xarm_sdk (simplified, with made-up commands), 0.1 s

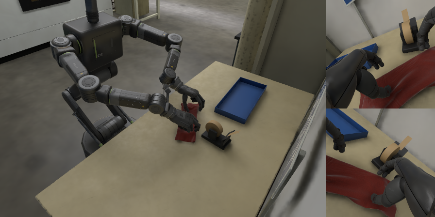R 727 -52 836, 8 28 -96, 90 38 19, 52, tips 15 14 124, 23 80 126, 6 82 126, -10 40 66, -22 39 60. L 676 78 841, 41 -7 -91, -86 -37 -36, 52, tips 17 -12 124, 24 -79 125, 6 -80 125, -10 -40 66, -21 -39 59. Base. Camera 1105 -717 1592, -48 60 -64, 78 63 0
right.set_servo_cartesian([727.2, -52.2, 835.7, 168.9, -12.9, 115.5])
right.set_gripper_position(459)
right.move_thumb(14.9, 14.0, 124.3)
right.move_index(23.3, 79.6, 125.7)
right.move_middle(6.0, 82.3, 125.9)
right.move_ring(-9.8, 40.0, 66.1)
right.move_little(-21.5, 39.0, 59.7)
left.set_servo_cartesian([675.5, 78.4, 840.7, -158.4, -12.3, -71.5])
left.set_gripper_position(465)
left.move_thumb(17.0, -12.0, 123.7)
left.move_index(23.8, -78.8, 125.3)
left.move_middle(6.3, -80.2, 125.2)
left.move_ring(-9.9, -40.2, 66.1)
left.move_little(-21.0, -39.2, 59.2)
base.move(0.0, 0.0, 0.0)

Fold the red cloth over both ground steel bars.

right.set_servo_cartesian([730.5, -50.5, 836.2, 170.1, -13.0, 114.2])
right.set_gripper_position(451)
right.move_thumb(15.5, 13.8, 124.3)
right.move_index(23.2, 79.8, 125.7)
right.move_middle(6.0, 80.0, 125.8)
right.move_ring(-9.9, 40.9, 65.8)
right.move_little(-21.3, 39.0, 59.8)
left.set_servo_cartesian([672.6, 80.1, 837.0, -163.0, -12.4, -71.5])
left.set_gripper_position(609)
left.move_thumb(14.4, 4.6, 122.0)
left.move_index(23.8, -79.6, 125.3)
left.move_middle(6.3, -79.9, 125.2)
left.move_ring(-9.9, -40.2, 66.7)
left.move_little(-20.7, -39.3, 59.2)
base.move(0.0, 0.2, 0.0)
